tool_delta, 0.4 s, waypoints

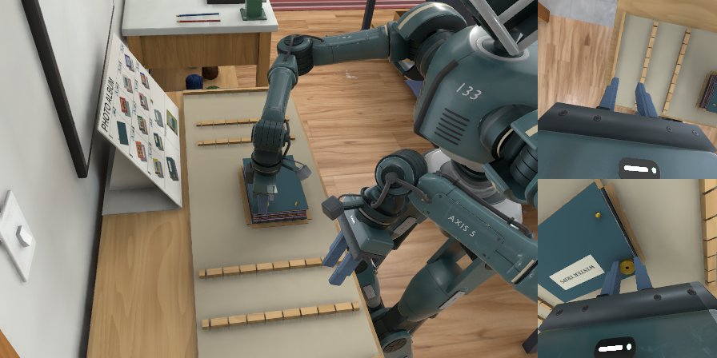R 31 822 760, -1 100 1, -8 1 -100, 23. L 143 649 457, -35 92 -18, -16 13 98, 30. Base. Camera 884, 4 70 72, 100 -5 0

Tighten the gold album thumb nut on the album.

R500500500500500605477 L500500500 B500500500
